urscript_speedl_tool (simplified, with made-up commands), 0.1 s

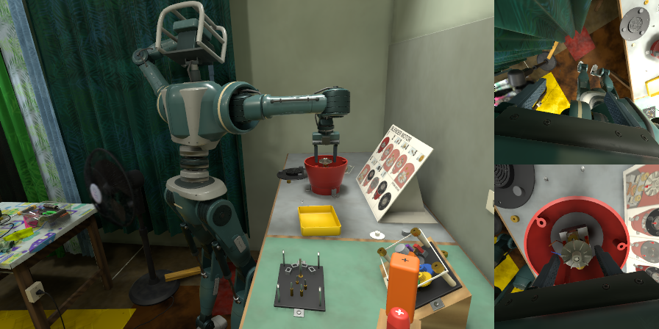R 314 394 1220, -1 100 0, 98 1 -21, 66. L -214 18 1500, 0 100 0, 69 0 -73, 110. Base. Camera 541, -2 30 95, 100 8 0

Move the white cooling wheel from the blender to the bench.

right: speedl(in_tool([0.000, 0.000, 0.000, 0.00, 0.00, 0.00]), a=5)
right: rq_move(137)
left: speedl(in_tool([0.000, 0.000, 0.000, 0.00, 0.00, 0.00]), a=5)
left: rq_move(0)
set_base([0.000, 0.000, 0.00])
